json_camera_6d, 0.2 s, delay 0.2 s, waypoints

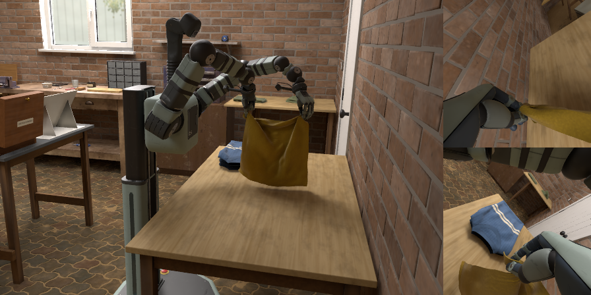R 110 -142 1771, -1 97 26, 26 -24 94, 0, tips 12 35 103, 14 43 104, 6 37 53, -8 36 47. L 348 -127 1725, -2 97 26, -45 -24 86, 0, tips 12 -39 104, 19 -45 106, 4 -38 103, -11 -38 102. Base. Camera 1438, 2 -97 -26
{"right": {"position": [0.110, -0.142, 1.771], "rotation": [-0.966, -0.079, 0.245, 0.257, -0.244, 0.935], "gripper": 0.000, "thumb": [0.012, 0.035, 0.103], "index": [0.014, 0.043, 0.104], "middle": [0.006, 0.037, 0.053], "ring": [-0.008, 0.036, 0.047]}, "left": {"position": [0.348, -0.127, 1.725], "rotation": [-0.891, 0.102, -0.442, -0.454, -0.236, 0.859], "gripper": 0.000, "thumb": [0.012, -0.039, 0.104], "index": [0.019, -0.045, 0.106], "middle": [0.004, -0.038, 0.103], "ring": [-0.011, -0.038, 0.102]}, "base": [0.000, 0.000, 0.000]}

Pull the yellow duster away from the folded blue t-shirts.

{"right": {"position": [0.110, -0.142, 1.771], "rotation": [-0.966, -0.079, 0.245, 0.257, -0.244, 0.935], "gripper": 0.000, "thumb": [0.017, 0.063, 0.088], "index": [0.020, 0.017, 0.087], "middle": [0.006, 0.038, 0.053], "ring": [-0.008, 0.037, 0.048]}, "left": {"position": [0.347, -0.127, 1.725], "rotation": [-0.891, 0.102, -0.442, -0.453, -0.236, 0.859], "gripper": 0.000, "thumb": [0.017, -0.071, 0.085], "index": [0.015, -0.022, 0.094], "middle": [0.004, -0.032, 0.100], "ring": [-0.011, -0.038, 0.102]}, "base": [0.000, 0.000, 0.000]}
